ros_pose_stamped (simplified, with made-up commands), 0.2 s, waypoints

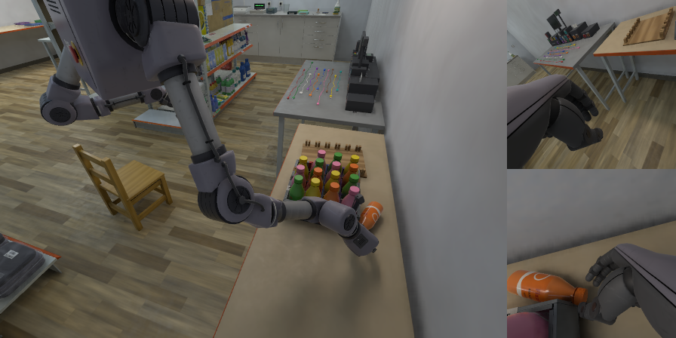R 409 -554 828, 61 36 -71, 11 -92 -38, 36, tips 15 21 124, 23 72 126, 5 72 126, -11 40 66, -27 37 59. L 267 276 965, 5 -11 -99, -100 3 -5, 20, tips 15 -29 124, 22 -64 125, 5 -65 125, -11 -41 66, -27 -38 60. Base. Camera -167 -704 1496, 50 60 -62, 75 -66 -2
right_pose: {position: {x: 0.4086, y: -0.5539, z: 0.8280}, orientation: {x: -0.924, y: 0.012, z: -0.325, w: 0.200}}
right_gripper: {position: 0.0364}
right_thumb: {thumb_x: 0.0147, thumb_y: 0.0209, thumb_z: 0.1241}
right_index: {index_x: 0.0227, index_y: 0.0722, index_z: 0.1256}
right_middle: {middle_x: 0.0050, middle_y: 0.0724, middle_z: 0.1256}
right_ring: {ring_x: -0.0113, ring_y: 0.0400, ring_z: 0.0657}
right_little: {little_x: -0.0270, little_y: 0.0375, little_z: 0.0593}
left_pose: {position: {x: 0.2672, y: 0.2756, z: 0.9650}, orientation: {x: 0.693, y: -0.718, z: 0.056, w: 0.021}}
left_gripper: {position: 0.0203}
left_thumb: {thumb_x: 0.0146, thumb_y: -0.0291, thumb_z: 0.1243}
left_index: {index_x: 0.0220, index_y: -0.0643, index_z: 0.1253}
left_middle: {middle_x: 0.0050, middle_y: -0.0645, middle_z: 0.1254}
left_ring: {ring_x: -0.0114, ring_y: -0.0405, ring_z: 0.0656}
left_little: {little_x: -0.0271, little_y: -0.0378, little_z: 0.0596}
base: {forward: 0.0000, left: 0.0000, turn_left: 0.000}

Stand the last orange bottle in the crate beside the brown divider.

right_pose: {position: {x: 0.4198, y: -0.5482, z: 0.8159}, orientation: {x: -0.924, y: 0.012, z: -0.325, w: 0.199}}
right_thumb: {thumb_x: 0.0146, thumb_y: 0.0211, thumb_z: 0.1241}
right_index: {index_x: 0.0225, index_y: 0.0724, index_z: 0.1256}
right_middle: {middle_x: 0.0050, middle_y: 0.0726, middle_z: 0.1257}
right_ring: {ring_x: -0.0113, ring_y: 0.0399, ring_z: 0.0658}
right_little: {little_x: -0.0273, little_y: 0.0374, little_z: 0.0594}
left_pose: {position: {x: 0.2676, y: 0.2756, z: 0.9650}, orientation: {x: 0.693, y: -0.718, z: 0.056, w: 0.021}}
left_gripper: {position: 0.0208}
left_thumb: {thumb_x: 0.0147, thumb_y: -0.0291, thumb_z: 0.1243}
left_index: {index_x: 0.0219, index_y: -0.0650, index_z: 0.1251}
left_middle: {middle_x: 0.0050, middle_y: -0.0650, middle_z: 0.1254}
left_ring: {ring_x: -0.0114, ring_y: -0.0405, ring_z: 0.0657}
left_little: {little_x: -0.0273, little_y: -0.0377, little_z: 0.0597}
base: {forward: 0.0001, left: 0.0001, turn_left: 0.000}
